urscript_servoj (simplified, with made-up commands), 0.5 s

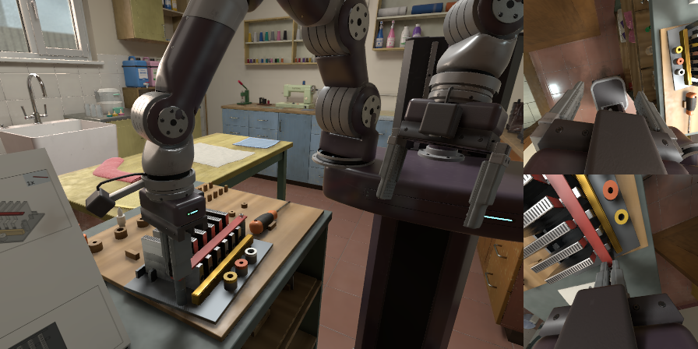R joints 25 22 28 97 0 33 168, 405 -351 87, 0 0 -100, 24 97 0, 8. L joints -50 -5 17 126 -17 28 41, 289 -39 214, 27 -11 -96, -40 -92 0, 94. Torso joints 736. Base. Camera 678 -71 365, -84 -43 -33, -46 89 1
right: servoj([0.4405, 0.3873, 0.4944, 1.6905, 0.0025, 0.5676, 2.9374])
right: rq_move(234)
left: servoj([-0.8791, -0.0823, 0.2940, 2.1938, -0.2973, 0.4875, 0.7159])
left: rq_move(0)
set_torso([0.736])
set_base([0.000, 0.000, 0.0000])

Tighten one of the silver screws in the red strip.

right: servoj([0.4402, 0.3882, 0.4942, 1.6899, 0.0030, 0.5694, 2.9036])
right: rq_move(193)
set_base([0.000, 0.000, -0.0002])
